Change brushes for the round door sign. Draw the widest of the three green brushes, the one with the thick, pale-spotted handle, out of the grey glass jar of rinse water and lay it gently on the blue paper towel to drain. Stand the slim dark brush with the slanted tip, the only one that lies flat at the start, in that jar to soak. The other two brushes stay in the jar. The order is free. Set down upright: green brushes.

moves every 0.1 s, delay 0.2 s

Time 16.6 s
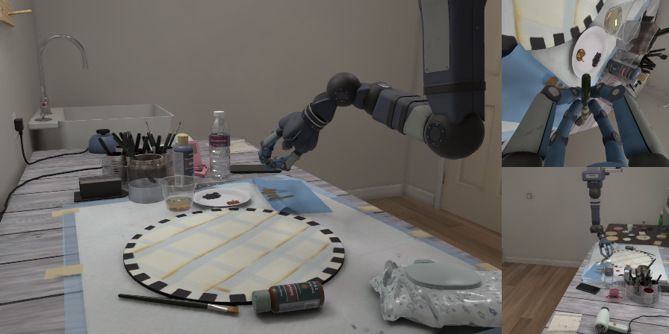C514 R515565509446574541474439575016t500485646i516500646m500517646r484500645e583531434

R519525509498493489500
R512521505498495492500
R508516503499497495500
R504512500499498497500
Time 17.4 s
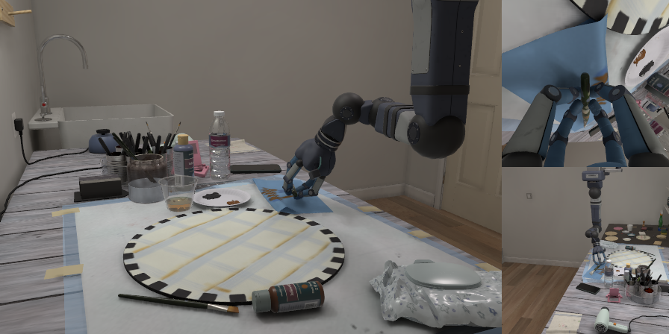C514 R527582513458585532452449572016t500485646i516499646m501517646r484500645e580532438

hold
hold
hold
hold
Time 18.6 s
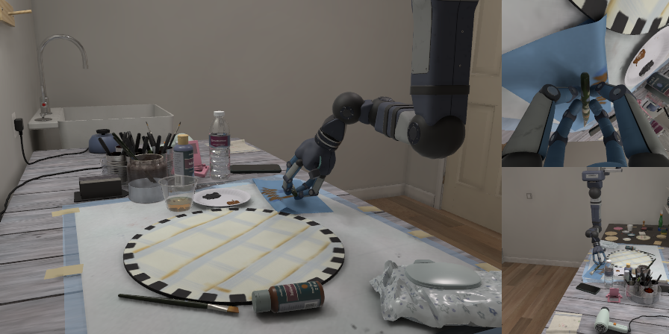C514 R527581512458585532453449572020t500482646i518500646m501518646r483499646e580532439

Ri507500500m500506501r493500501
Ri504501500m500503501
hold
Rm500501500
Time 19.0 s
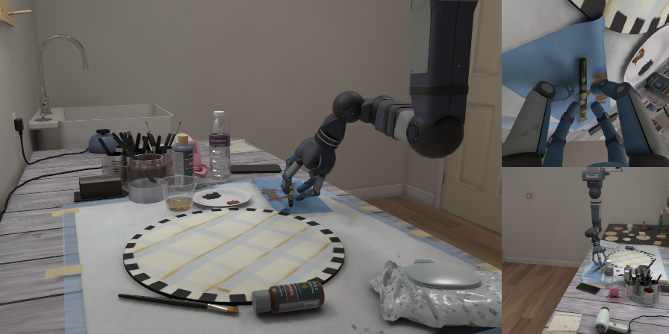C514 R527580512458585532453449572035t500475646i525499646m500525646r475500646e580532440

hold
hold
hold
hold
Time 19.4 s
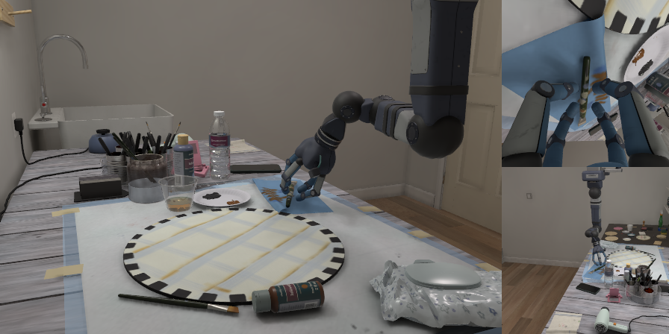C514 R527580512458585532453449572036t500474646i525500646m500526646r474500647e580532440

hold
R497492495502501502500t500501499i498500499m500498499r502500499
R493483490503502504500t500505498i493500497m500493497r507500497
R487477483503503506500t500501500i499500500m500499500r502500500
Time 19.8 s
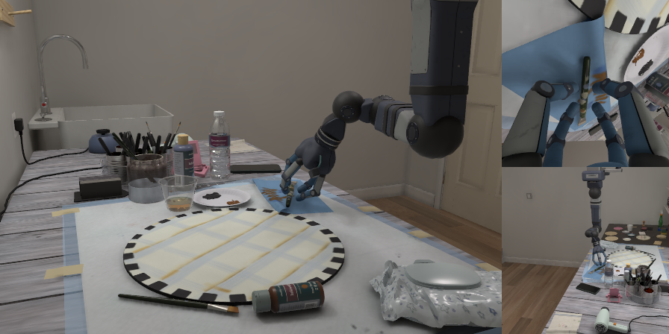C514 R527580513458585533453449572036t500474646i525500646m500526646r474500647e580532438

R482475481502502507500t500503500i496500499m500495499r505500499
R474478473500499508500t500498502i503500502m500503502r497500502
R467483470498496509500t500498501r497500501
R462488466496494508500
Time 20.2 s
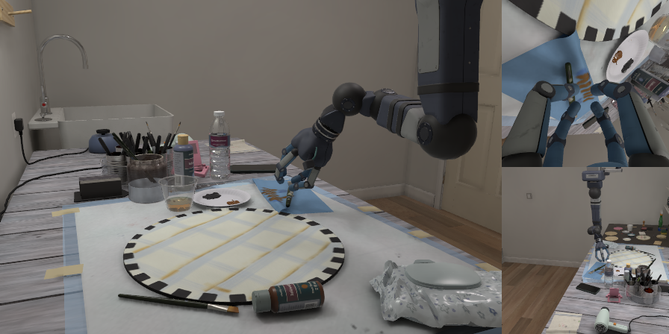C514 R520570505452579537460442571029t500477646i521500645m500522645r479500645e584531432

R460492466495494508500
R460495465493494507500i501500500
R462497463492493506500
R463498463492493506500
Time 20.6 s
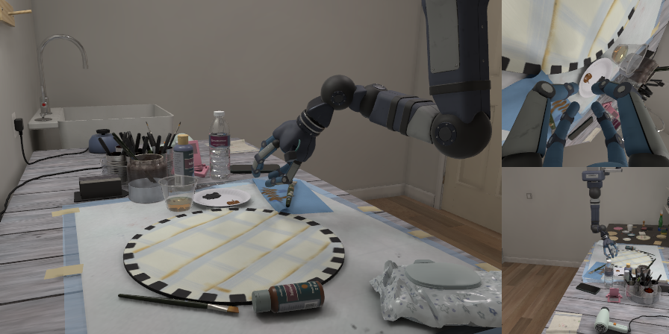C514 R504565491440575528461442572034t500475647i524500646m500525647r475500647e589531435

R465500460491494505500
R467501457491495504500
R469502456491495503500
R473503454491495501500
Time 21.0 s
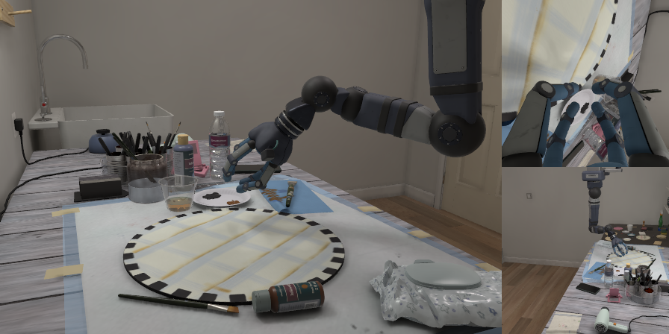C514 R488564474433573514459448575034t500475647i525500646m500525647r475500647e588532442

R474503453491495498500
R477504451492496497500
R479505450492497496500
R483506449492497494500
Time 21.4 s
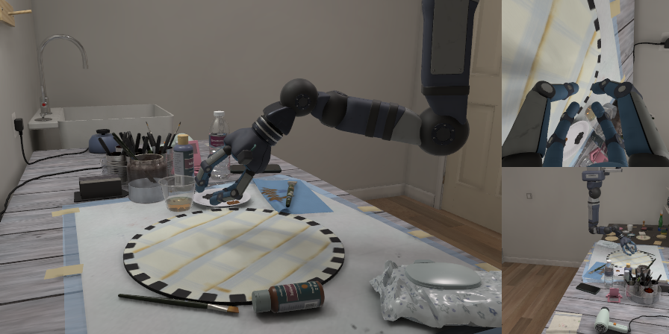C514 R477565455433574500453458578034t500475647i525500646m500525647r475500647e581533447

R483505450492498494500
R485506448493499493500
R487507447493500492500
R488506448494501491500
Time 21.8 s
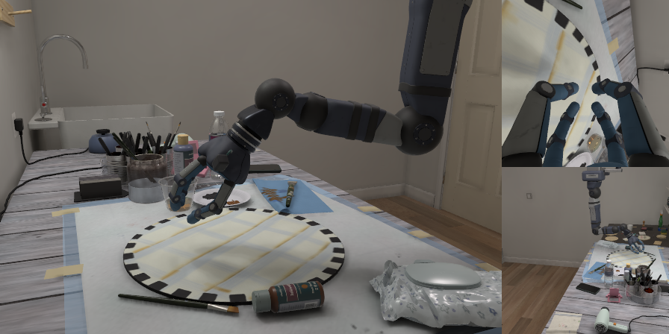C514 R469568433440579490449471581034t500475647i525500646m500525647r475500647e570532447

R490506450495502491500
R491506453495502491500
R492505460496502491500
R494504470498502493500
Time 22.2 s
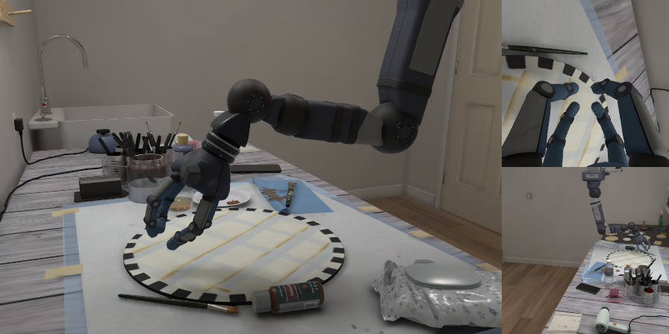C514 R464571411450585484447485584034t500475647i525500646m500525647r475500647e557530441

R496503476499502495500
R499502487499501497500
hold
hold
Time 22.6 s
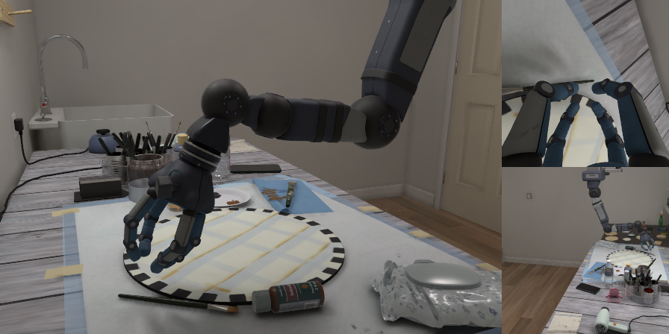C514 R462573399457589483449492586034t500475647i525500646m500525647r475500647e550527436

hold
R497504499503500494500t500502500i499500500m500498500r502500500
R495508498505500488500t500501500m500499500r501500500
R491509496507500484500t500507497i490500496m500489496r510500496
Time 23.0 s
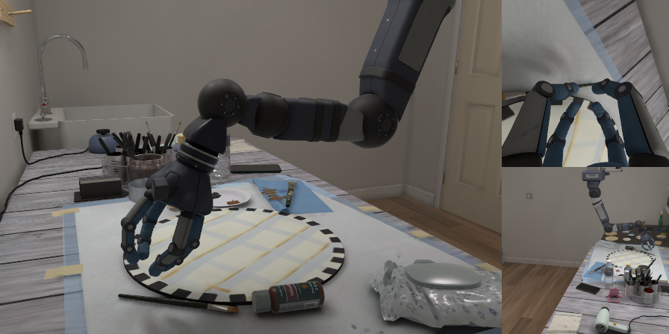C514 R462573399459589483449493586034t500475647i525500646m500525647r475500647e548526435

R492511498508500481500t500502500i499500500m500498500r501500500
R491510497508500481500t500501500i499500500m500499500r501500500
R492509497507500483500t500507497i490500496m500490496r510500496
R494510498506500487500t500500501i501500501m500501501r499500501
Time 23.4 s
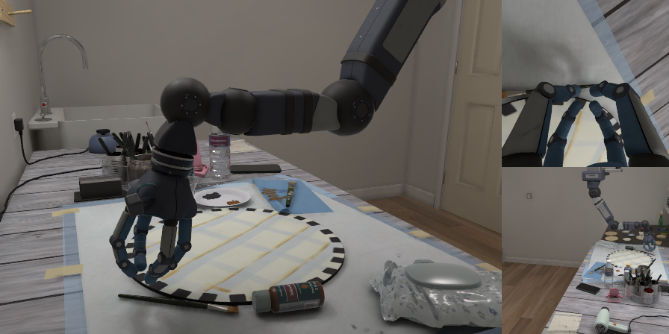C514 R459578398482598492448497585025t500479646i520500645m500520646r480500645e530515427

R497510499504500490500t500501500i498500500m500497500r502500500
R500511500t500496502i505500503m500506503r494500503
R500512501501500498500t500498501
R501511501r497500501
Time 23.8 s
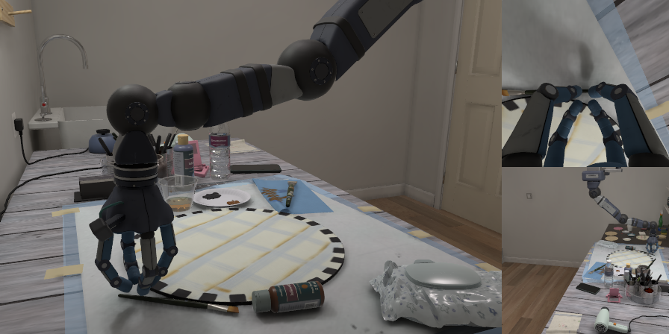C514 R458582397499600500447500585020t500481646i518500645m500517646r482500645e518502423

R500507500
hold
R501502500
hold
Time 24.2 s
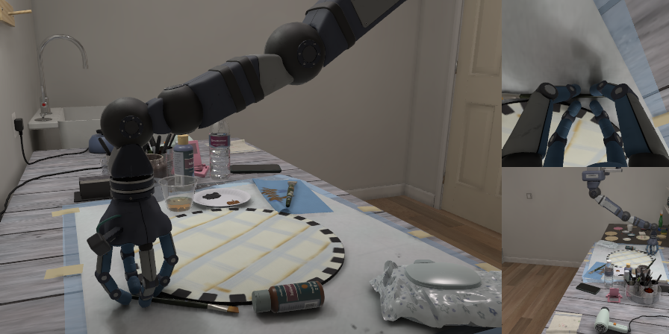C514 R458585398500600500447500585026t500479647i521500647m500521647r479500647e516499422

hold
Rt500503500i497500500m500496500r503500500
Rt500505500i495500500m500495500r505500500
Rt500505500m500494500
Rt500505500i495500500m500494500r505500500
Rt500505500i495500500m500495500r505500500
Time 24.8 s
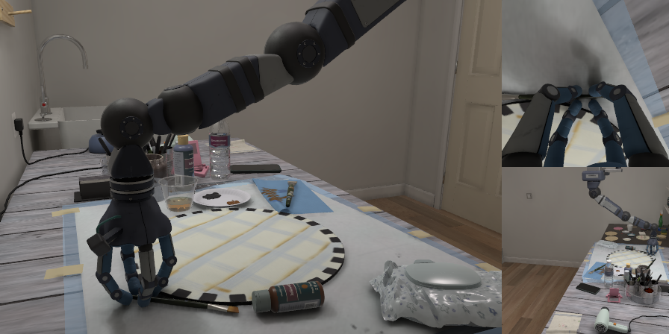C514 R457585398500600500447500585017t500483647i517500647m500517647r483500647e516499422

Rt500505500i495500500m500494500r505500500
Rt500505500i495500500m500494500r505500500
Rt500500499i495500500m500494500r501500500
Rt500499500i494500500m500500499
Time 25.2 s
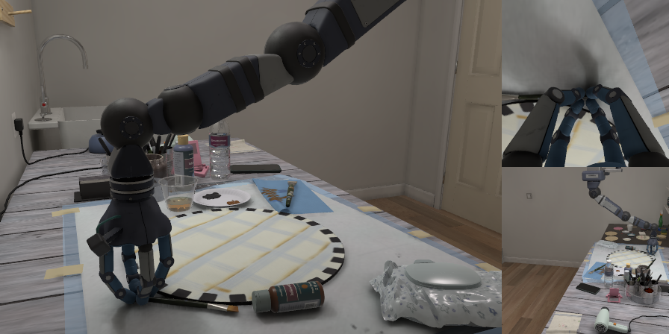C514 R457585398500600500447500585007t500489647i512500647m500511647r487500647e516499422

Rt500504499i496500498m501495498r505500498
Rt500508497i492500494m501490494r510500495
Rm501490495
Ri493500496
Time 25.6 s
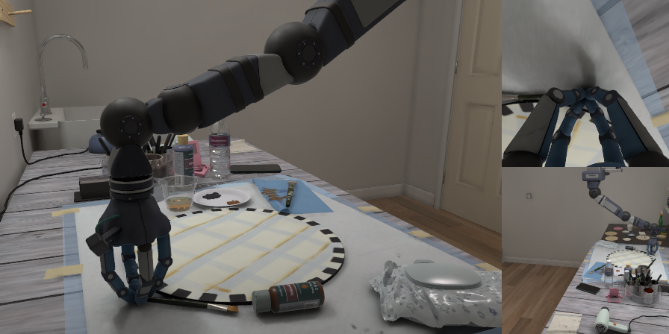C514 R457585398500600500447500585003t500490647i509500647m500509647r489500646e516499422

Ri492500496r508500496
Rt500506496i490500495m500490494r510500495
Rm500489494
hold
R502500500t500507496i489500493m500488493r511500494
R502497500t500508496i487500492m500486492r512500493
R500492501t500509496i486500492m500485492r514500493
R499488501499500501500t500510495i485500492m501484491r515500492
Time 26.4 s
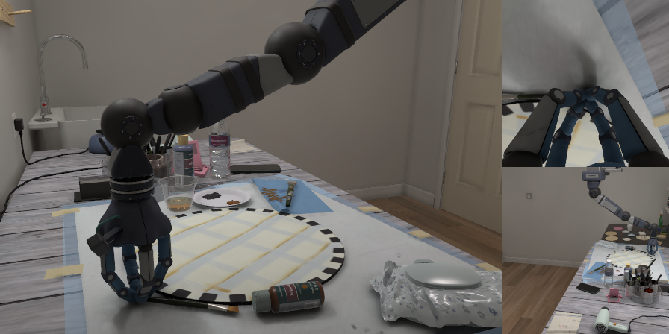C514 R458585398500600500447500585001t500491645i509500646m499509646r490500646e516500422

R499483502499500502500
R500477505499501503500i485500491r515500491
R499472507497502507500
R498470511495503511500
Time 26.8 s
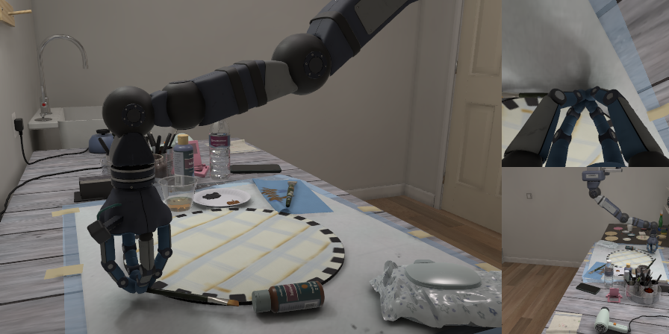C514 R458579398498600499447499585001t500492646i509500646m499508646r490500646e521506424

R499470514494503514500
R497472514494503516500
R497476515494503517500
R497478516494503518500
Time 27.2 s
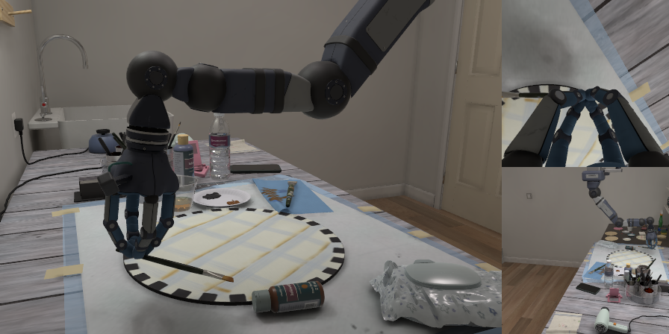C514 R456566403480598492451497587001t500492646i509500646m499508646r490500646e532517431

R497480517494504518500
R496483518495504518500
R495485519495504518500
R494486521495505518500
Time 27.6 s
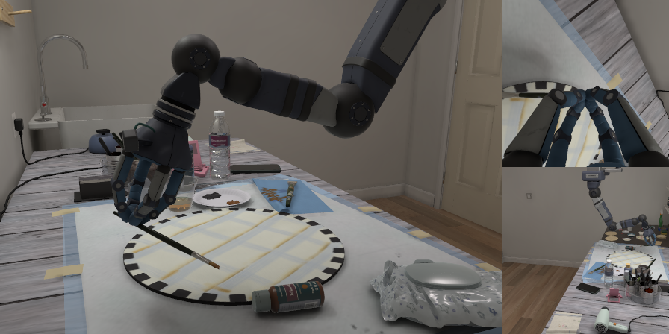C514 R454557409456589486457493590001t500492646i509500646m499508646r490500646e544525437

R493485524496505518500
R492484529498504519500
R490482536501503518500
R488481542506501515500
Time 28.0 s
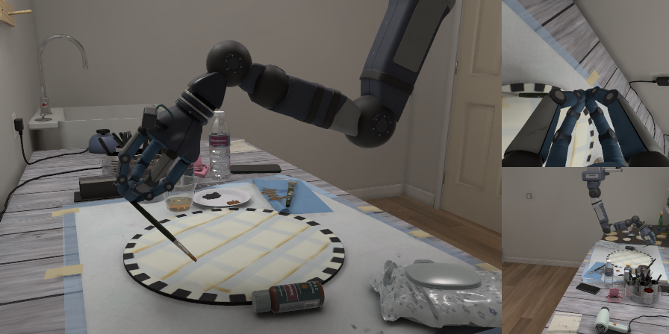C514 R451550418433573485465488593001t500492646i509500646m499508646r490500646e555529443

R486479546510500513500
R485479547512500511500
R485479548513500510500
R485479548514501510500
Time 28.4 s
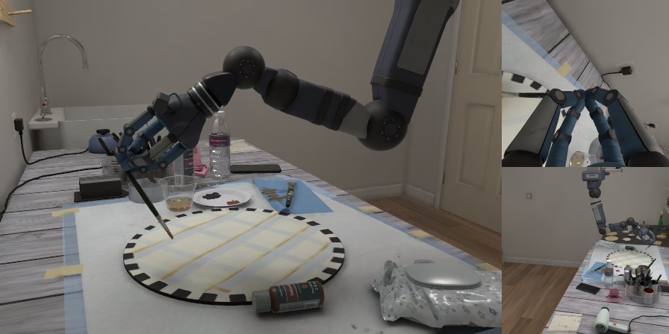C514 R446541437419558492471472591001t500492646i509500646m499508646r490500646e557530447

R486480548514501509500
R486480547514501508500
R485481548515501507500
R485482548515501506500
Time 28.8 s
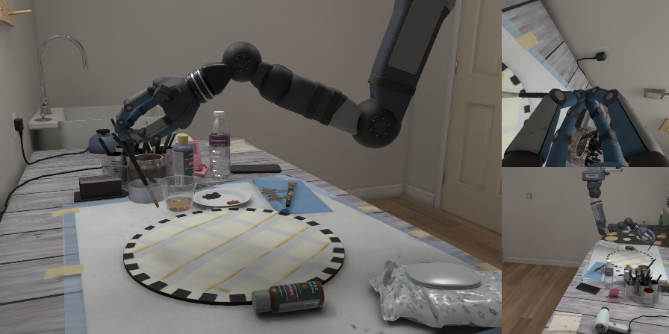C514 R439532457412548503476451584001t500492646i509500646m499508646r490500646e554529451

R485485549515501505500
R484487550515501504500
R485491550514501502500
R485495550514500500500
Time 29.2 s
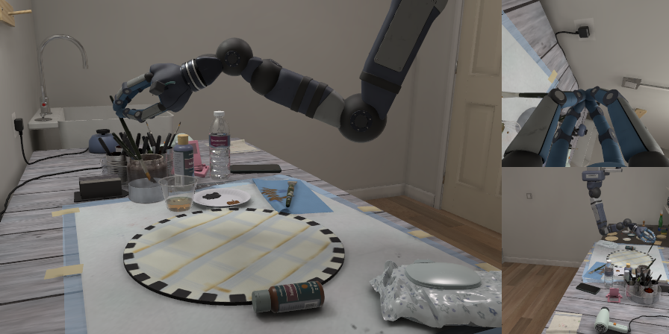C514 R433525478409539513481432571001t500492646i509500646m499508646r490500646e549527457

R485499547512500498500
R487502542510500497500
R489504534508500497500
R492505526506500497500
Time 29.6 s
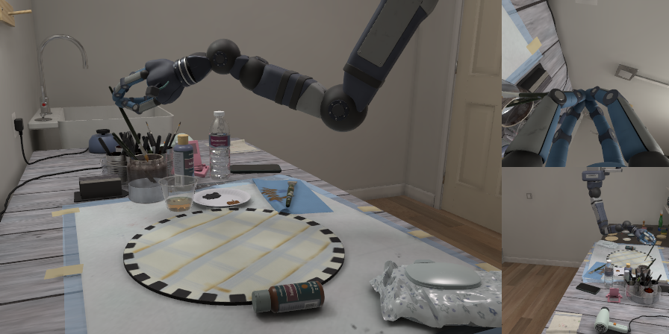C514 R426523499409536520481420557001t500492646i509500646m499508646r490500646e541522466

R495503516504500498500
R499501508
hold
hold
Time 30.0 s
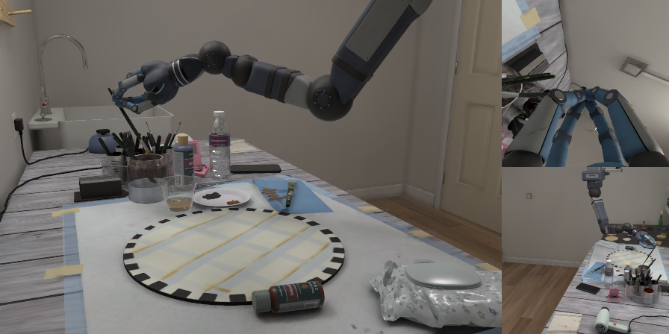C514 R423525509410538523478416550001t500492646i509500646m499508646r490500646e538520470

R499500499
R500505499
R502513500501500499500
R505522500
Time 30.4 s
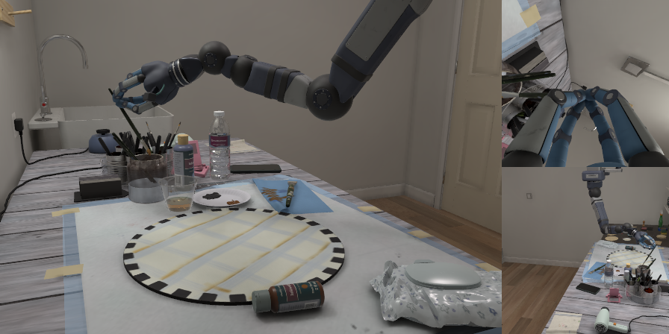C514 R423525509410537523478416550001t500492646i509500646m499508646r490500646e538520469

R506529501
R507532502
R508533502
R507530502
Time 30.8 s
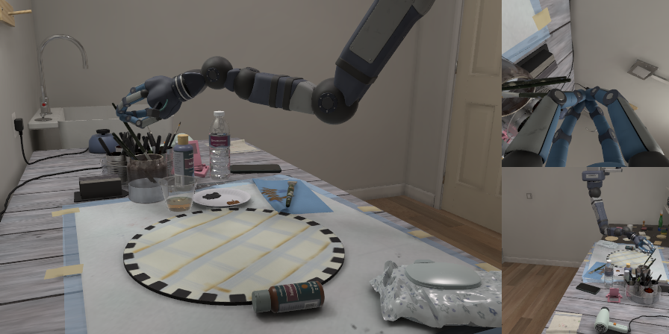C514 R426536509410538523477416549001t500492646i509500646m499508646r490500646e542522468

R506525502
R504520502
R504517501
R503514501
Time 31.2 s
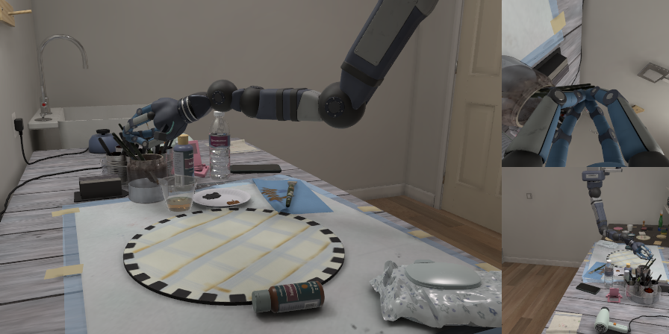C514 R428547510410538523477416549001t500492646i509500646m499508646r490500646e544524467

R503511501
R502508500
R501504500
hold
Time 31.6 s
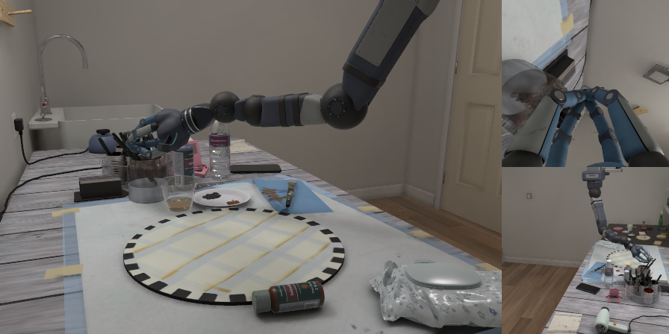C514 R429552510410538523477416549001t500492646i509500646m499508646r490500646e545524467

hold
hold
Rt500507496i489500493m500488493r511500493
R501500500t500502499i496500498m500496498r504500498
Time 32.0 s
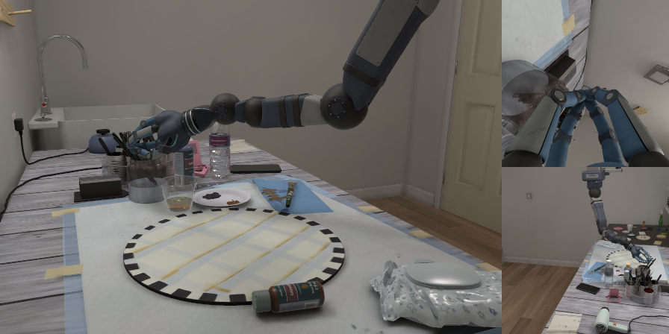C514 R429552510410538523477416549001t500492646i509500646m500508646r491500646e545524467

R502500500t500499500i501500500m500501500r499500500
R503499499
R505496498t500498500i502500500m500503500r498500500
R508492497t500494500i505500500m500506500r495500500
